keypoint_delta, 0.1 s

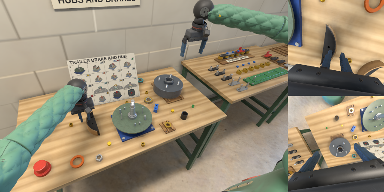R 280 374 804, 0 100 0, -92 0 -39, 110. L -275 676 570, 0 100 0, -90 0 -44, 26. Base. Camera 757, 4 66 75, 100 -6 0

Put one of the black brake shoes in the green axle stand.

R500500500 L499510499501500501501500501 B500500500
